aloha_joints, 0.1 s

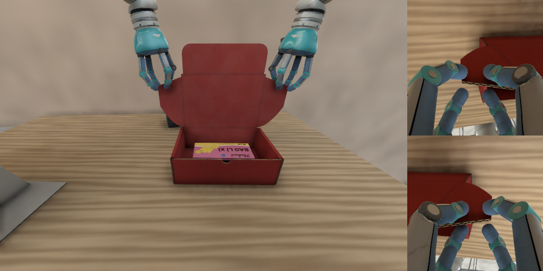R joints 83 40 -64 56 -88 91 -11, 604 -221 993, 1 15 -99, -72 -68 -11, 26, tips 0 -19 124, 20 0 123, 0 21 123, -20 0 123. L joints 93 28 -79 47 -77 84 -8, 607 116 994, 1 -15 -99, 71 -70 11, 28, tips 0 21 123, 21 0 123, 0 -20 123, -21 0 123. Torso joints 445. Base. Head 0 28. Camera 168 0 1066, 88 0 -47, 0 -100 0
[1.623, 0.489, -1.371, 0.822, -1.338, 1.467, -0.141, 0.22, 0.000, 0.021, 0.123, 0.021, 0.000, 0.123, 0.000, -0.020, 0.123, -0.021, 0.000, 0.123, 1.451, 0.704, -1.118, 0.980, -1.528, 1.580, -0.201, 0.21, 0.000, -0.019, 0.124, 0.020, 0.000, 0.123, 0.000, 0.021, 0.123, -0.020, 0.000, 0.123, 0.445, 0.000, 0.000, 0.000, 0.000, 0.490]

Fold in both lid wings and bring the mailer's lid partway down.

[1.599, 0.475, -1.378, 0.818, -1.350, 1.438, -0.141, 0.16, 0.000, 0.017, 0.123, 0.016, 0.000, 0.123, 0.000, -0.014, 0.123, -0.016, 0.000, 0.123, 1.426, 0.694, -1.125, 0.985, -1.540, 1.549, -0.197, 0.13, 0.000, -0.013, 0.124, 0.015, 0.000, 0.123, 0.000, 0.015, 0.123, -0.015, 0.000, 0.123, 0.445, 0.000, 0.000, 0.001, 0.000, 0.490]
